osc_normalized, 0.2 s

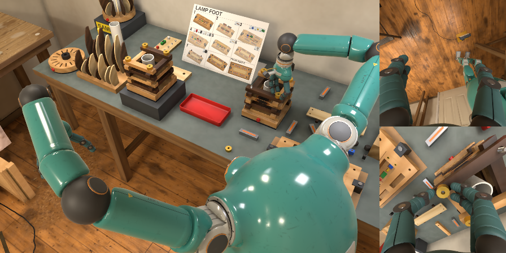R 399 -374 187, 0 0 -100, 98 -18 0, 30, tips 0 -24 146, 12 23 147, -12 23 147. L 401 458 358, 0 -1 -100, 0 -100 1, 126, tips 0 75 145, 12 -74 147, -12 -74 147. Base. Camera -316 449 1112, 60 -34 -73, -53 -84 -5

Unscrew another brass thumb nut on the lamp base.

[0.001, 0.003, 0.001, -0.008, 0.003, -0.691, 0.53, 0.000, 0.000, 0.000, 0.000, 0.000, 0.000, 0.000, 0.000, 0.000, 0.000, 0.000, 0.000, 0.000, 0.000, 0.000, -1.00, 0.000, 0.000, 0.000, 0.000, 0.000, 0.000, 0.000, 0.000, 0.000, 0.000, 0.000, 0.000]
